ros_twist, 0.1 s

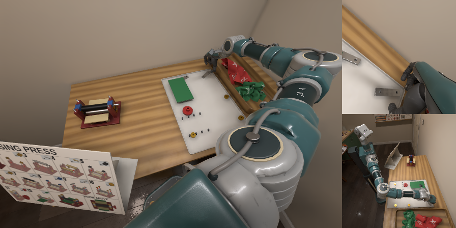R 500 -627 865, 0 0 -100, 97 -25 0, 35, tips 16 10 118, 16 76 108, 6 44 74, -10 40 66, -21 39 60. Base. Head -36 58. Camera 107 -48 1377, 43 -31 -85, -59 -81 0

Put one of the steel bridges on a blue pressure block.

twist: {linear: {x: 0.010, y: -0.003, z: -0.045}, angular: {x: 0.02, y: 0.05, z: 1.12}}
gripper: {position: 0.024}
thumb: {thumb_x: 0.003, thumb_y: 0.032, thumb_z: 0.003}
index: {index_x: 0.001, index_y: 0.031, index_z: 0.002}
middle: {middle_x: 0.000, middle_y: 0.000, middle_z: 0.000}
ring: {ring_x: 0.000, ring_y: 0.000, ring_z: 0.000}
little: {little_x: 0.000, little_y: 0.000, little_z: 0.000}
cmd_vel: {linear: {x: 0.000, y: 0.000}, angular: {z: 0.00}}
head: {pan: 0.00, tilt: 0.00}
